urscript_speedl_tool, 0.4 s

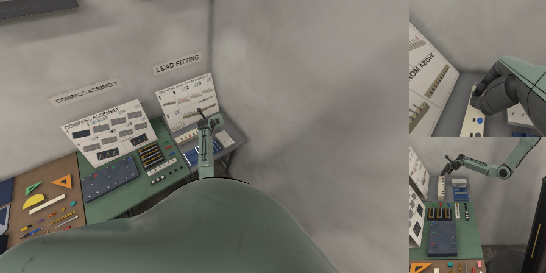R 48 800 675, -27 80 54, 91 3 40, 0, tips 21 48 147, 22 62 150, 8 54 76, -13 52 67. Base. Head 14 56. Camera 1689, 0 83 56, 100 0 0

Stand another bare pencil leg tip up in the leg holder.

speedl(in_tool([-0.005, -0.001, 0.008, 0.00, 0.00, 0.00]), a=5)
rq_move(255)
set_thumb([-0.003, -0.017, 0.003])
set_index([-0.002, 0.018, 0.005])
set_middle([0.000, 0.000, 0.000])
set_ring([0.000, 0.000, 0.000])
set_base([0.000, 0.000, 0.000])
set_head([0.00, 0.00])
